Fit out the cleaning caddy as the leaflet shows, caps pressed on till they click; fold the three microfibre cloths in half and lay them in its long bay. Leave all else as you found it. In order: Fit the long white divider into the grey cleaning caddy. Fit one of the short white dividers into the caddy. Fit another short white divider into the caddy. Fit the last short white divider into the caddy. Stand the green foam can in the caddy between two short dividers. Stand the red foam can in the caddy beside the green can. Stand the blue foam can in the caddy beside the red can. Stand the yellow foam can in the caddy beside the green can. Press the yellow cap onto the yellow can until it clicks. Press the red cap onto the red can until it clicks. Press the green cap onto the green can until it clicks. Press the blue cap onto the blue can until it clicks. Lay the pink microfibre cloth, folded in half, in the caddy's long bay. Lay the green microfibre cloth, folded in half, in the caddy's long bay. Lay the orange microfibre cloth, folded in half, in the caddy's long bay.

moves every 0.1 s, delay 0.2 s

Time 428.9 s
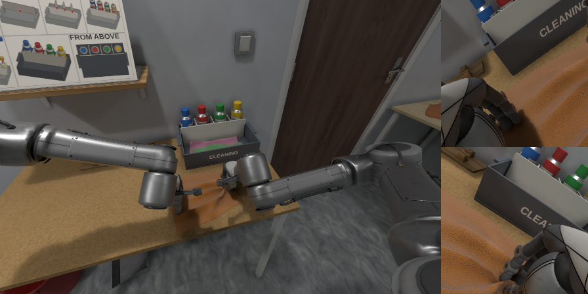C538 R507630356493600501477498597000t518547632i530559635m506563635r488556631e606575327 L464631343505600503523502403059t512488633i525414636m506413635r488413631e392539304 E485538

Rt503528485 L500503498i500498500
Rt503528485i493480491 L500503497
Rt503528485i500476489 L499504498500500499500t500498501i500501500m501500500
Rt503528485 Lt500498501m500501500r500503500
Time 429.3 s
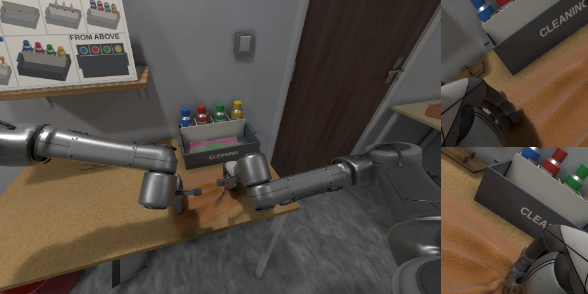C538 R508631357493600501477497597000t518548631i522563636m506561635r488555631e606575327 L464631342505600503523502403059t512487633i525412636m506412635r488411631e392540304 E485538

Rt503528485 Lt500492500i500504500m500502500r500506500
Rt503528485i496477490 Lt501487499i500506499m500504499
Rt503528485 Lt501485498i500507499m500505499r500504500
Rt503528485 Lt502477497i499510499m500508499r500502500
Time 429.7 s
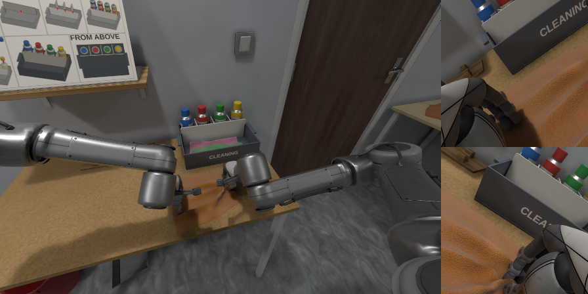C538 R507631357494600501477497597000t518548631i527561636m506561635r488555631e606575327 L464631342505600503523501403055t513486634i525417635m507412635r488417632e391540304 E485538

Rt503528485m499488495r500499500 Lt502478496m500507499r500503500
Rt503529485 Lt502477496i499508499m500509499r500504500
Rt503529485 Lt500489498i500505499m500509500r500506500
Rt503529485 Lt499500501i500502500r500506500
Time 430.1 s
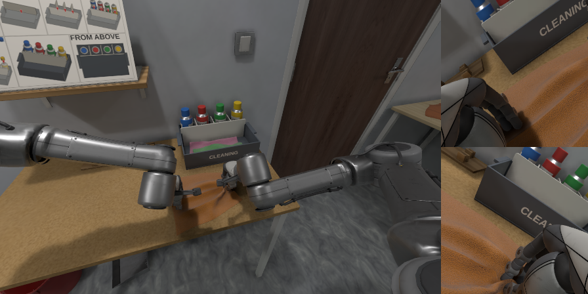C538 R507630356493600501477498597000t518548632i528560636m505561635r488555631e606575327 L464631343505600503523502403024t517463630i524427634m507418634r489421632e391540304 E485538

Rt503529485 Lt497517504i501492502m499501502r500497500
Rt503529485
Rt503529485 Lt498513502i501493501
Rt503529485i493478490 Lt498511501
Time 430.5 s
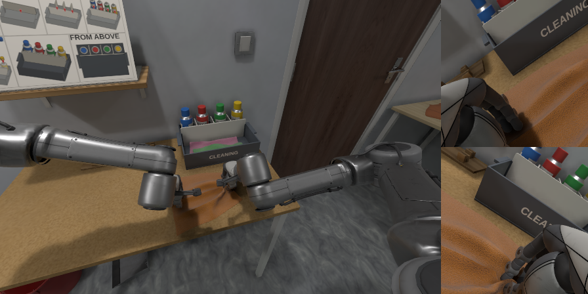C538 R507630356493600501477498597000t518548632i528560636m505561635r488554631e606575327 L464631343505600504523503403034t515470633i524422636m506419635r489420632e391540304 E485538

Rt503529485r500499500 Lt498512501m500501501
Rt503529484 Lt498512501
Rt503529484i495476489m501488494 Lt499506502i500502500m500502501r500502500
Rt503529484 L500504497t500500501m500501500r500505500
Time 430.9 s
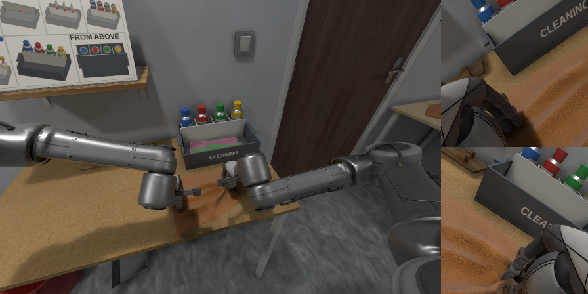C538 R507630356493600501477498597000t518548632i526562636m505561635r488554631e606575327 L464631343505600504523503403041t514476633i525420636m506419635r488419632e391540304 E485538

Rt503529484 Lt500494499i500504499m500502499r500506500
Rt503529484 Lt501489498i499507499m500504499r500505500
Rt503529484 Lt501489498m500506499
Rt503529484 Lt501482496i499508498m500508499
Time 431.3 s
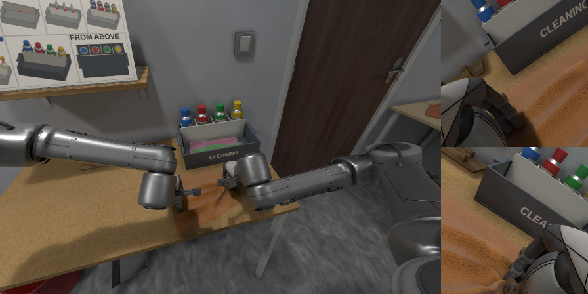C538 R508630357494600501477497597000t518548632i524562636m507561635r488554631e606575327 L464631343505600504523502403034t515471633i524426635m506418635r489425632e391540304 E485538

Rt503529484 Lt501481494i499510497m500511498r500502500
Rt503529484 Lt500486496r500503500
Rt503529484 Lt500489496i500508498m500512498r500503500
Rt503529484 Lt499495499i500504500r500503500
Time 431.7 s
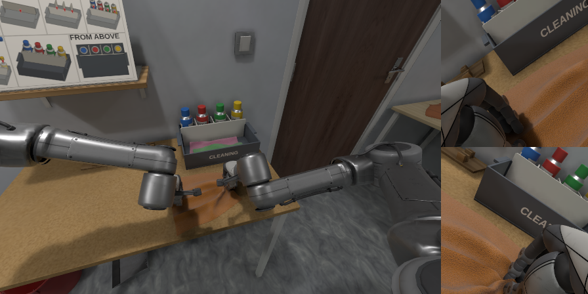C538 R508630356494600501477497597000t518548632i524562636m507561635r488553631e606575327 L464631343505600504523503403006t519452628i523436632m507423634r489428632e392540304 E485538

Rt503529484 L500503497t499496499i500504500m499509499r500503500
Rt503529484 Lt499497499i500505499r500504500
Rt503529484 Lt499496499i500505499m500507500
Rt503529484 Lt499497499m500507499r500503500
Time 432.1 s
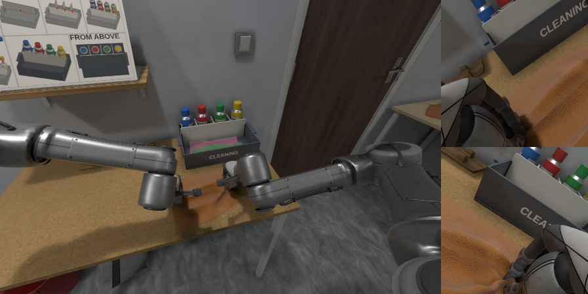C538 R508630356493600501477497597000t518548632i524562636m507561635r488553631e606575327 L464631343505600504523503403003t519451629i524437633m506427634r489432632e392540304 E485538

Rt503529484 Lt499492497i499507498m500509499
Rt503529484 Lt500490496i499509497m499510498r500502500
Rt503529484 Lt500486493i499511496m499511497
Rt503529484 Lt501483492i499514495m500511497r500502500
Rt503529484 Lt501484492r500502500
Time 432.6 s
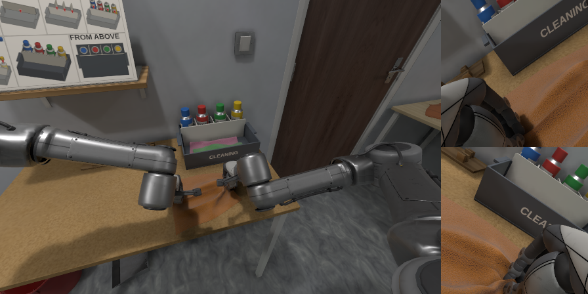C538 R508630356493600501477497597000t518548632i524562636m507561635r488553631e606575327 L464631343505600504523503403000t519450629i524437633m506433633r489434632e392540304 E485538

Rt503529484 Lt501482491i498515494m500507498r500502500
Rt503529484 Lt501481490i497516494r500502500
Rt503529484 Lt501481490m499508498r500502500
Rt503529484 Lt501480490i497517494m500508498r500502500
Rt503529484 Lt501480489i498518493m500509497r500502500
Rt503529484 Lt502479489r500502500
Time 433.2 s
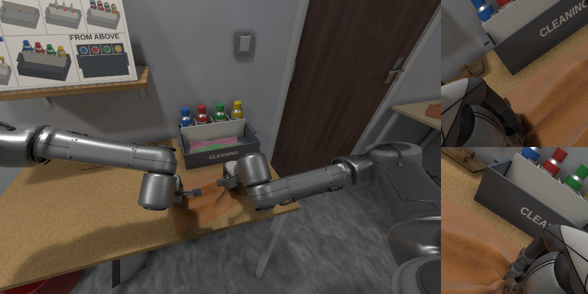C538 R508630357494600501477497597000t518548632i524562636m507561635r488553631e606575327 L464631343505600504523503403000t519449629i525438634m506436634r489439632e391540304 E485538

Rt503529484 Lt502478488i497518492m500509497r500502500
Rt503529484 L500504498t502478488
Rt503529484 Lt502478488m499510497r500501500
Rt503529484 Lt502478488
Rt503529484 Lt502480489i498517493r500501500
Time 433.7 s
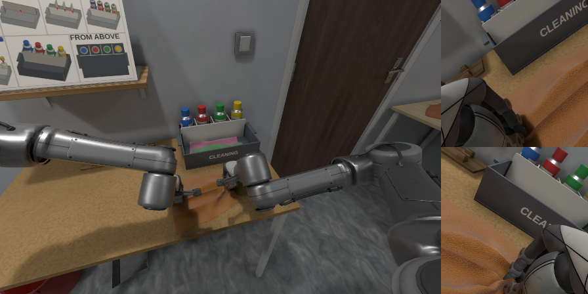C538 R508630357494600501477497597000t518548632i524562636m507561635r488553631e606575327 L464631343505600504523503403000t519447629i524440634m507437633r489440632e392540304 E485538

Rt503529484 Lt502480489
Rt503529484 Lt502479489
Rt503529484 Lt502479489i497518492m500508497r500501500
Rt503529484 Lt502479488
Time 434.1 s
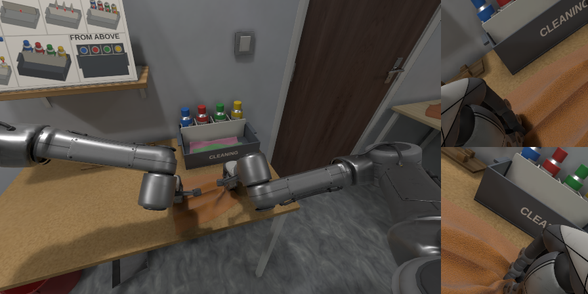C538 R508630357494600501477497597000t518548632i524562636m507561635r488553631e606575327 L464631343505600504523503403000t519447629i524439635m506439633r489442632e392540304 E485538

Rt503529484 Lt502478488i497519492
Rt503529484 Lt502478488
Rt503529484 Lt502478488r500501500
Rt503529484 Lt502478488i498520491m500508497
R499499500t503529484 L499502499t502478488
R499497500500499500500t503529484 L499499499t502477488
R499493501t503529484 L498494500500499500500t502478487r500501500
R499489501500499500500t503529484 L499489501t502478487i499522490
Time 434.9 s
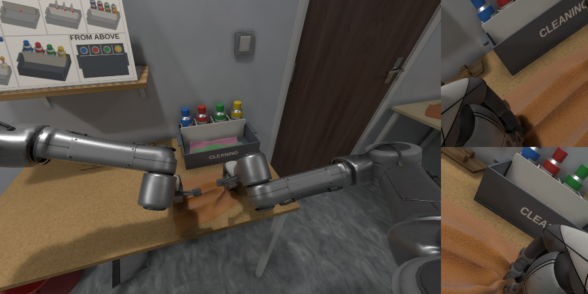C538 R507630357494600501477498597000t518548632i523562636m507561635r488553631e606575327 L464631342506600504523502403000t520446629i523438635m506444632r489443632e391540304 E485538

R499486501500498500500t503529484 L499485501500499500500t502478488i499523490m500502499r500501500
R499485502t503529484 L499483501500498500500t502478488m500502499
R499485503500499500500t503529484 L499484502t497513505i506501500m501493504r500501500
R500489503t503529484 L500489502t498509505i506504500m501496504r500504500
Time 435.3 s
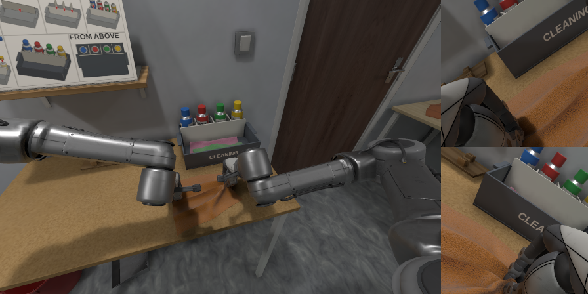C538 R507625358493600501475498597000t518548632i523562636m507561635r488553631e606571328 L464625343506600504525502403000t520445630i518437636m506447631r489444632e391536303 E485538

Rt503529484 L500495501t499507504i505506499m501498503r500505500
Rt503529484 Lt499504502i501507499m500502501r500500499
Rt503529484 Lt500499499m499500500
Rt503529484 Lt501492497i499505498m500501499r500497500
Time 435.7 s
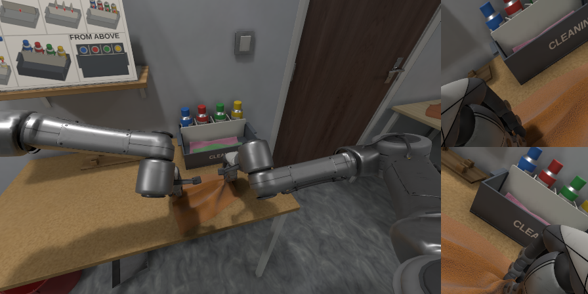C538 R507622359493600501474498597000t518548632i523562636m507561635r488554631e607569328 L464622344506600504526502403000t518453634i525440636m507443635r489448632e391534303 E485538

Rt503529484 Lt500495499i499502499m500500499
Rt503529484 L500501497500501500500t500501500i500498500m500497501r500495501
Rt503529484 L501502495500503501500i500501500m500499501r500497500
Rt503529484 L501503494t499508500i500497500m500495501r500494500
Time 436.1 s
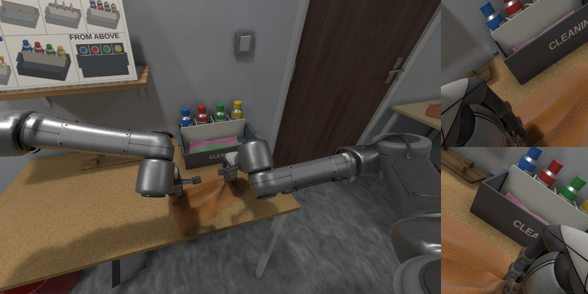C538 R507622359493600501474498597000t518548632i523562636m507561635r488554631e607569328 L464623344506600504526502403000t518453634i525441635m506444634r489445631e391534303 E485538

Rt503529484 L501504494t498511500i500494500m500492500r500492500
Rt503529484 L501505494t498513500i500490500m500489500r500491500
Rt503529484 L501506494t498512500i500489500m500489500r500490500
Rt503529484 L501507496t498511500i500489500m500489500r500490500
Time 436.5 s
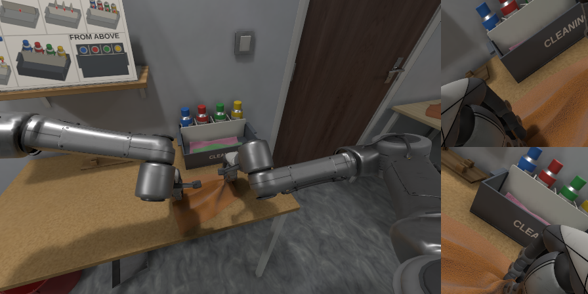C538 R507622359493600501474498597000t518548632i523562636m507561635r488554631e607569328 L465624342505600503523502403008t517461634i525437635m506437635r489437631e391535303 E485538

Rt503529484 L500508498t498511500i500489500m500489500r500489500
Rt503529484 L499508499t498511500i500488500m500489500r500488500
Rt503529484 L499508499t498511500i500488500m500489500r500487500
Rt503529484 L499506499t498511500i500489500m500489500r500488500
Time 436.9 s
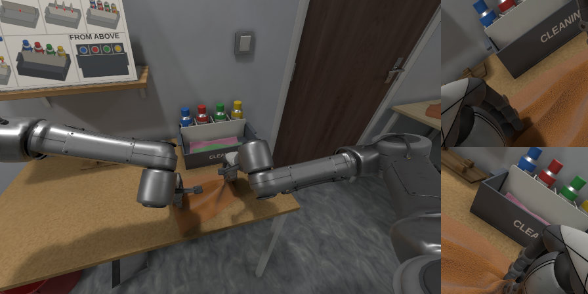C538 R507622359493600501474498597000t518548632i523562636m507561635r488554631e607569328 L465628341505600503523502403036t514475634i525423635m506423635r489424631e392538304 E485538

Rt503529484 L500505499t498509500i500491500m500491500r500490500
Rt503529484 L500504499t499506500
Rt503529484 L500503499
Rt503529484 Lt499504500
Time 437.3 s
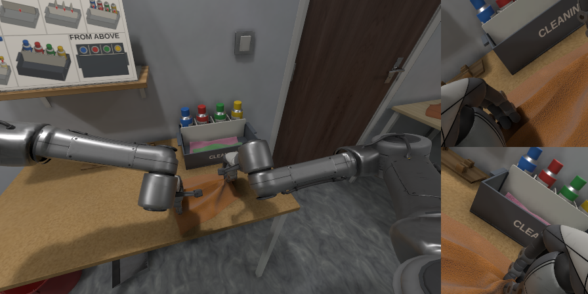C538 R507622359493600501474498597000t518548632i523562636m507561635r488554631e607569328 L465631341505600503523502403061t512487634i525410636m506410635r489409632e392540304 E485538

Rt503529484 Lm500498500
Rt503529484 Lt499504500
Rt503529484 Lt499505500
Rt503529484
Rt503529484
Rt503529484 Lt499506500
Rt503529484
Rt503529484 Li500501500m500499500r500501500
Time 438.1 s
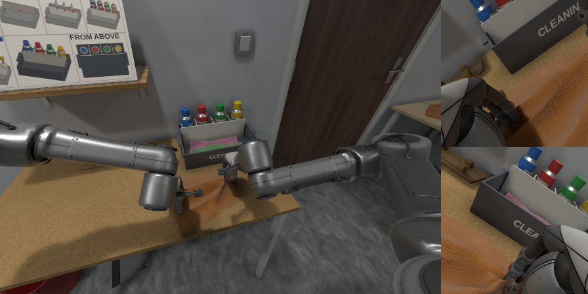C538 R507622359493600501474498597000t518548632i523562636m507561635r488554631e607569328 L465631341505600503523502403063t512488634i525409635m506409635r489409631e392540304 E485538

Rt503529484
Rt503529484 L500503498
Rt503529484 Lt499506500
Rt503529484 Lt500502500i500501500m500501500r500501500
Rt503529484 Lt500498500r500504500
Rt503529484 Lt500491500i500505500m500502500r500505500
Rt503529484 Lt501484499i500508500m500505500r500505500
Rt503529484 L500503498t501481498i499510499m500506499
Rt503529484 Lt502478497i499510499m500508499r500503500
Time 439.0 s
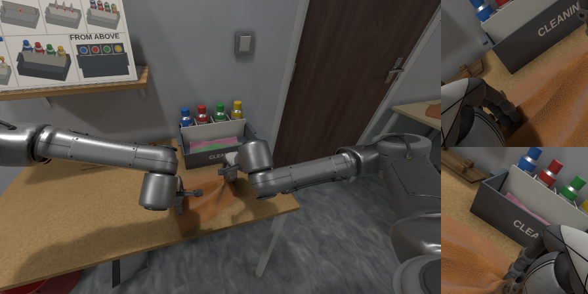C538 R507622359493600501474498597000t518548632i523562636m507561635r488554631e607569328 L465631341505600503523501403058t513486634i525414636m507410635r489413632e392540305 E485538

Rt503529484 Lt501481497m500507499r500504500
Rt503529484 L499503501502500500500t501486498m500505500r500506500
Rt503529484 Lt500494500m500504501r500507500
Rt503529484 Lt499499500i501500500
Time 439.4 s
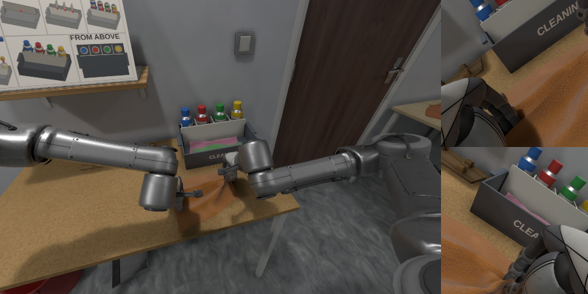C538 R507622359493600501474498597000t518548632i523562636m507561635r488554631e607569328 L465631341505600503523502403034t515471632i524423635m507418634r489418632e392540305 E485538

Rt503529484 Lt499503501i501498501m500501501r500501500
Rt503529484 Lt498508501i501495501m500499500r500496500
Rt503529484 Lt498510501i500494500r500494500
Rt503529484 Lt498511501i500496500m500498500
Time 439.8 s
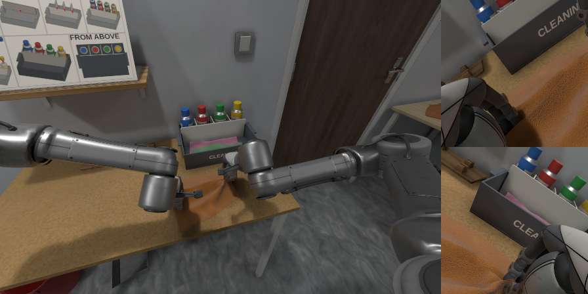C538 R507622359493600501474498597000t518548632i523562636m507561635r488554631e607569328 L465631341505600504523503403036t515472633i525420635m506419635r489420632e392540304 E485538

Rt503529484 Lt498512501m500497501
Rt503529484 Lt498514501
Rt503529484 Lt497515502
Rt503529484 Lt499506502m500499501r500503500
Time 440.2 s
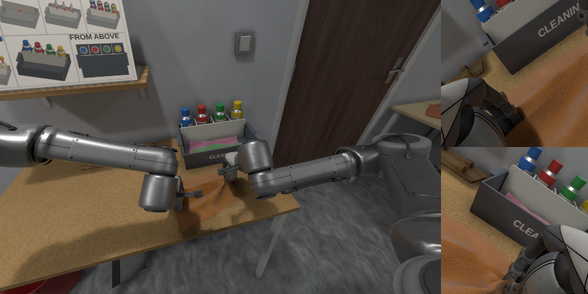C538 R507622359493600501474498597000t518548632i523562636m507561635r488554631e607569328 L465631341505600504523503403040t515474633i525417635m506418635r489417632e392540304 E485538

Rt503529484 Lt499506502i500502500m500501501r500502500
Rt503529484 Lt499503501i500503500m500503500r500503500
Rt503529484 Lt500499500m500502500r500504500
Rt503529484 Lt500490498i500507499m500505499r500505500
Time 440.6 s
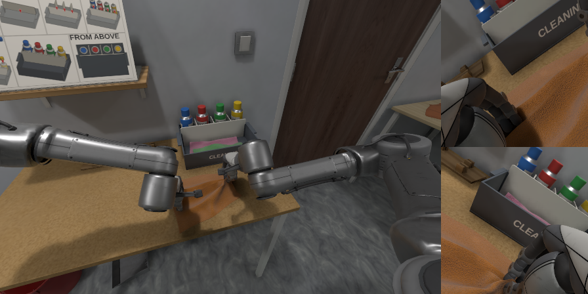C538 R507622359493600501474498597000t518548632i523562636m507561635r488554631e607569328 L465631341505600504523503403040t514475634i525420635m506418636r489419632e392540304 E485538

Rt503529484 Lt501484496i499509498m500507498r500504500
Rt503529484 Lt501480495i499511498m500509498r500503500
Rt503529484 Lt501484496r500503500
Rt503529484 L500502498t497514503i501495502m500502501r500499500
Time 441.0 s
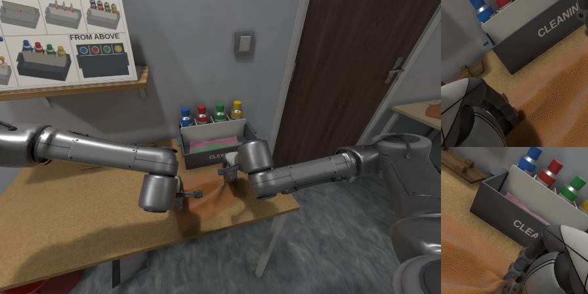C538 R507622359493600501474498597000t518548632i523562636m507561635r488554631e607569328 L465631341505600504523503403021t517461631i524429634m507421634r489424632e392540304 E485538

Rt503529484 Lm500502502
Rt503529484 Lt497517504r500497500
Rt503529484 Lt498510502
Rt503529484 Lt498509502m500503501
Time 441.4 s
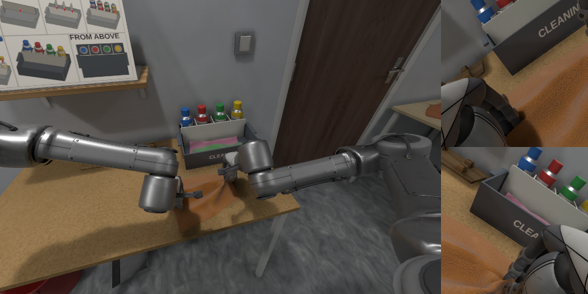C538 R507622359493600501474498597000t518548632i523562636m507561635r488554631e607569328 L465631342505600505523504403031t515470633i525424636m507422635r489423632e392540305 E485538

Rt503529484 L500499499500500500500
Rt503529484 Lt498510502m500502500
Rt503529484
Rt503529484 L500501498m500499499
Rt503529484 Lt499506500
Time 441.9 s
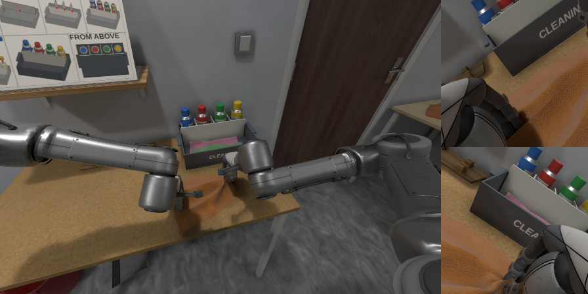C538 R507622359493600501474498597000t518548632i523562636m507561635r488554631e607569328 L465630342504600505523504403035t514475635i525424636m507424635r489422632e392540304 E485538

Rt503529484 Lt499505500i500501500m500501500r500502500
Rt503529484 L500504497500500499500t499504500m500501500
Rt503529484 L500505496499500499500
Rt503529484 L500505496t499502501i500501500m500501500r500502500
Rt503529484 Lt500496499i500504499m500503499r500505500
Rt503529484 Lt501487497i499509498m500506499r500506500
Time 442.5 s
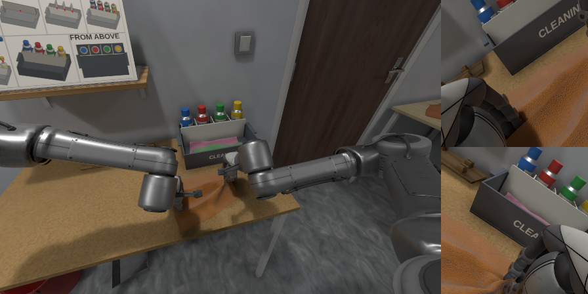C538 R507622359493600501474498597000t518548632i523562636m507561635r488554631e607569328 L465631341505600504523503403033t515474634i525425636m507423635r489424632e392540304 E485538

Rt503529484 Lt502478494i499513497m499509498
Rt503529484 Lt502479494
Rt503529484 Lt501485495i499508498m499511498r500502500
Rt503529484 L500504496t499494498m500511498r500503500
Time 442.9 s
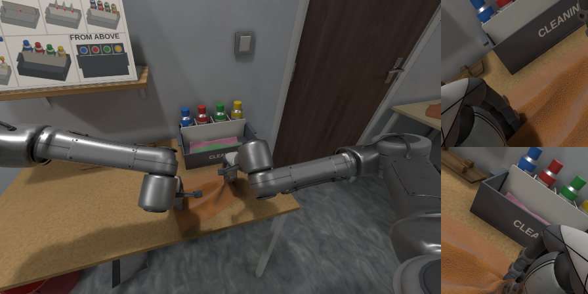C538 R507622359493600501474498597000t518548632i523562636m507561635r488554631e607569328 L465631341505600504523503403012t517458630i524435633m507424635r489430632e392540304 E485538

Rt503529484 Lt499495498i499506498m500511498r500504500
Rt503529484 Lt499495499
Rt503529484 Lt499492498i499507498m500509499r500503500
Rt503529484 Lt499492498i499508498
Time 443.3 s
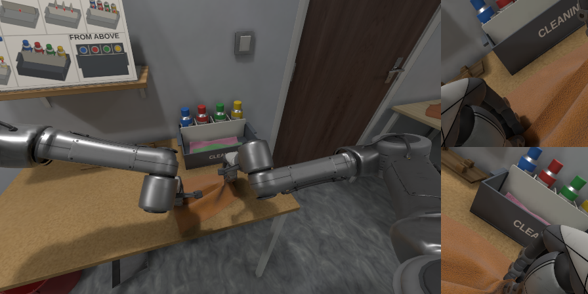C538 R507622359493600501474498597000t518548632i523562636m507561635r488554631e607569328 L465631341505600505523504403003t519452629i524438633m507430634r489434632e392540304 E485538

Rt503529484 Lt500488494i499512496m500510498r500503500
Rt503529484 Lt500487494m499511498
Rt503529484 Lt501484492i499514494m499511497r500503500
Rt503529484 Lt501481491i498516494m499511497
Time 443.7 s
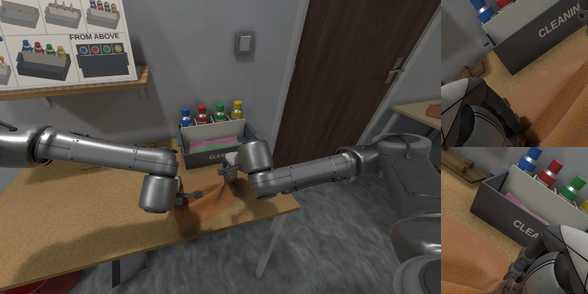C538 R507622359493600501474498597000t518548632i523562636m507561635r488554631e607569328 L465631341505600505523504403000t519452629i524438634m507433634r489437632e392540304 E485538

Rt503529484 Lt501480490i498517494m500511497r500502500
Rt503529484 Lt501480490i497518493
Rt503529484 Lt501479489m500511496r500502500
Rt503529484 Lt502479489i497519492m499512496r500502500
Rt503529484 Lt502479489i497520492r500502500
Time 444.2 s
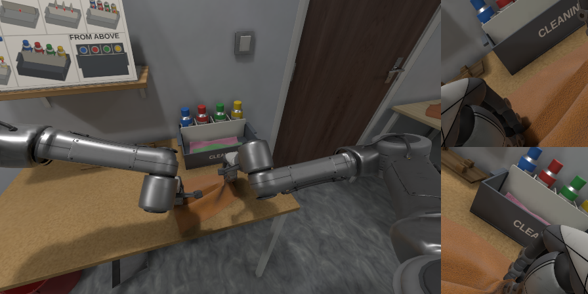C538 R507622359493600501474498597000t518548632i523562636m507561635r488554631e607569328 L465631341505600505523503403000t519450629i525438635m507436634r489441632e392540304 E485538

Rt503529484 L500504496t502478489
Rt503529484 Lt502478489r500501500
Rt503529484 Lt502478488i497521491m500511496r500501500
Rt503529484 Lt502478488m500512496r500502500
Rt503529484 Lt502478488
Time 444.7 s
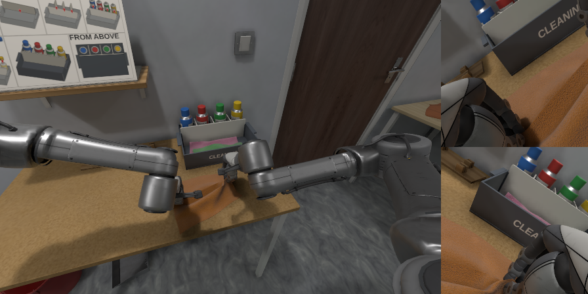C538 R507622359493600501474498597000t518548632i523562636m507561635r488554631e607569328 L465631341505600505523504403000t519450630i523437635m506437634r489442632e392540304 E485538

Rt503529484 Lt502478488i501523490
Rt503529484 Lt502478488
Rt503529484 Lt502478488m499511496
Rt503529484 Lt502477488i490517492m499511496r500501500
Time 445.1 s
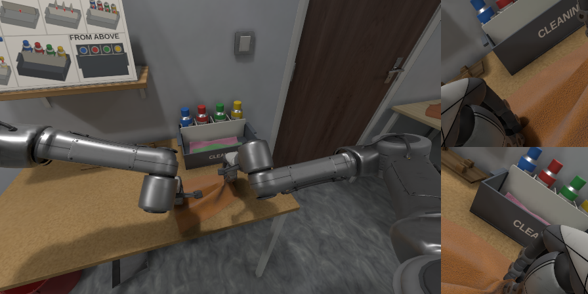C538 R507622359493600501474498597000t518548632i523562636m507561635r488554631e607569328 L465631341505600505523503403000t519449629i531441634m507439634r489444632e392540304 E485538

Rt503529484 Lt502477488i490515493
R500498499t503529484 L499504498t502478488i491517492
R499496500t503529484 L499502498t502478488i494520491m500512496
R499495501t503529484 L499498499499499499500t502478488r500501500
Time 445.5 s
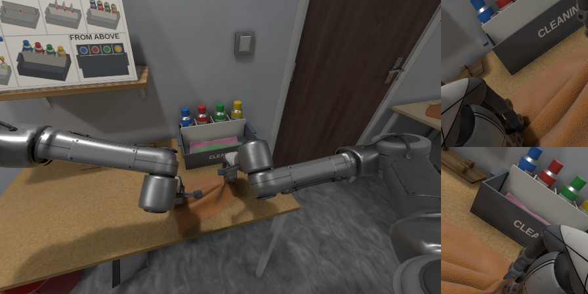C538 R507622359493600501474498597000t518548632i523562636m507561635r488553631e607569328 L465631341505600504523503403000t519448630i527440635m506439634r489445632e392540305 E485538

R500494502t503529484 L499493500t502478488
R501492502t503529484 L499489501500498500500t502477487i495524489m499512494r500501500
R501490503500500500500t503529484 L499485501500498500500t502477487
R501489504t503529484 L499484502t502476487
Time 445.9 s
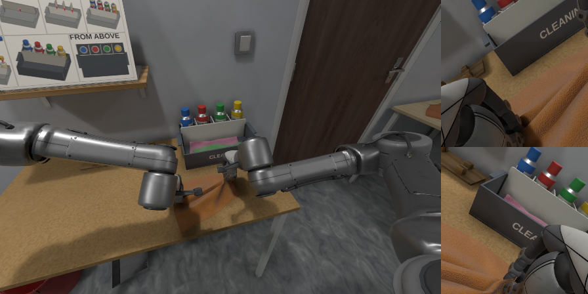C538 R507620359493600500474498597000t518548632i523562636m507561635r488554631e607568328 L465628341505600504525502403000t519448630i525438636m507440635r489445632e392538304 E485538

R500490504t503529484 L499485503t502476487r500501500
R500490505t503529484 L499486505500499500500t502476487
R500490505500500500500t503529484 L499486506t502476487
R501491504t503529484 L499486506500500499500t502476487
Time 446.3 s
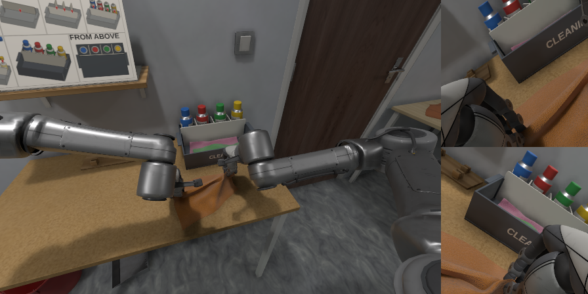C538 R507616362493600500474498597000t518548632i523562636m507561635r488554631e607565329 L465622343506600504526502404000t519448630i527438636m507440635r489446632e392534303 E485538

R501491504t503529484 L499487506t502476487m499512495
R501490505t503529484 L498486506t502476487
R501490505t503529484 L498486507t502476486m499513494
R501491504t503529484 L499486507t502476487
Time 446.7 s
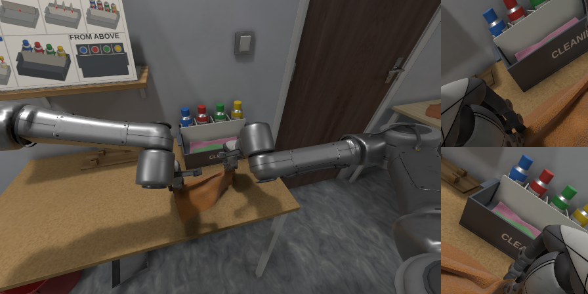C538 R508612364493600500474498597000t518548632i523562636m507561635r488554631e607562329 L465616347506600504526502404000t519448630i527438636m507440636r489446632e391530302 E485538

R501491505t503529484 L499487507t502476487
R501491505t503529484 L499487507t502476487
R501491505t503529484 L500487507t502476487r500501500
R501491505501500500500t503529484 L501487507t502476487
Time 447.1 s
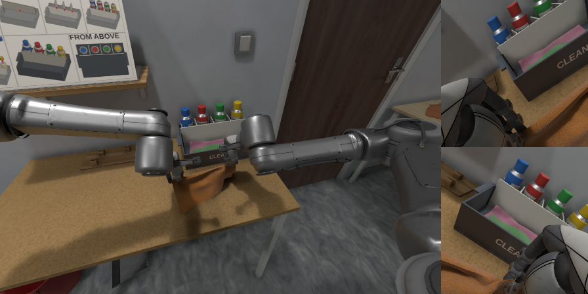C538 R508608367493600500474498597000t518548632i523562636m507561635r488554631e608560329 L465610351506600504526502404000t519448630i527438636m507440636r489446632e390527301 E485538

R502491505t503529484 L501487507t502476486
R502491505t503529484 L501487507501500500500t502476486
R501491505t503529484 L501487508t502476486
R501491504t503529484e499493501 L501487508t502476486
